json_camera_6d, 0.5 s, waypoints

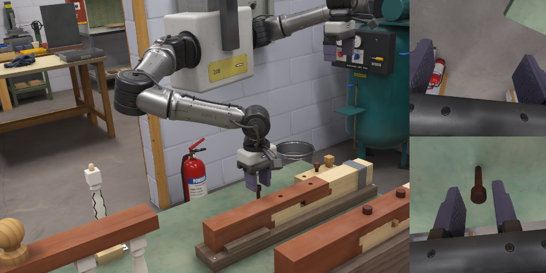R 143 124 1145, 8 93 36, -84 25 -48, 34. L 423 -259 1346, 8 93 36, -72 30 -62, 94. Base. Camera 609, -8 -93 -35
{"right": {"position": [0.143, 0.124, 1.145], "rotation": [0.532, 0.263, -0.805, -0.843, 0.253, -0.475], "gripper": 0.034}, "left": {"position": [0.423, -0.259, 1.346], "rotation": [0.686, 0.206, -0.698, -0.723, 0.300, -0.622], "gripper": 0.094}, "base": [0.000, 0.000, 0.000]}

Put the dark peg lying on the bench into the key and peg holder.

{"right": {"position": [0.143, 0.130, 1.147], "rotation": [0.532, 0.262, -0.805, -0.843, 0.253, -0.474], "gripper": 0.000}, "left": {"position": [0.423, -0.260, 1.346], "rotation": [0.686, 0.206, -0.698, -0.723, 0.300, -0.622], "gripper": 0.094}, "base": [0.000, 0.000, -0.001]}
